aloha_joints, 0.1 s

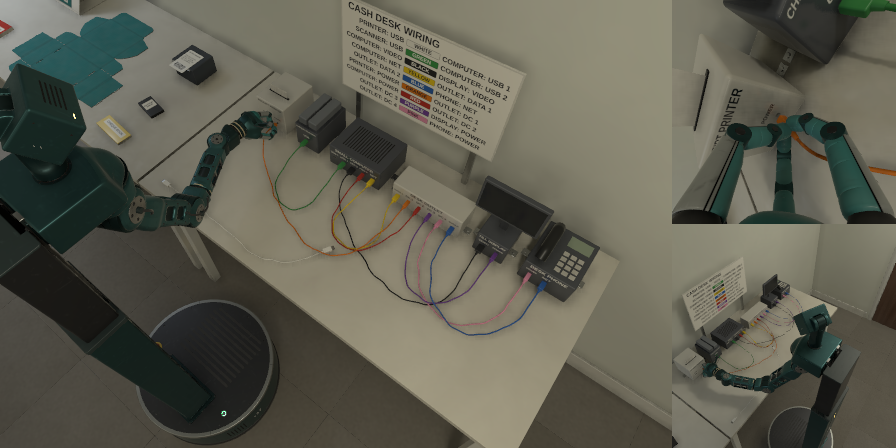R joints -27 27 68 96 28 83, 703 197 55, 78 -1 -63, -63 2 -78, 1, tips 0 1 145, 10 6 151, -11 7 151. Torso joints 594. Base. Camera -55 -758 1292, 40 35 -85, 63 -77 -3
[-0.465, 0.464, 1.184, 1.679, 0.489, 1.448, 0.00, 0.000, 0.001, 0.145, 0.010, 0.006, 0.151, -0.011, 0.007, 0.151, 0.594, 0.000, 0.000, 0.000]

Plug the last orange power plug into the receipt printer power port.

[-0.459, 0.490, 1.127, 1.625, 0.480, 1.509, 0.25, 0.000, 0.017, 0.133, -0.028, -0.016, 0.114, 0.026, -0.015, 0.115, 0.594, 0.000, 0.000, 0.000]
